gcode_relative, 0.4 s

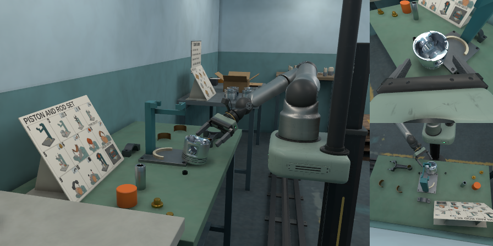R 386 -17 871, 56 64 -52, 80 -59 14, 110. Camera 128 1315 1269, 25 -94 -24, -96 -26 1

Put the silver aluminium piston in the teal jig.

G91 G1 X14.4 Y15.6 Z-13.6 A-0.5 B0.0 C-1.2 S110.0
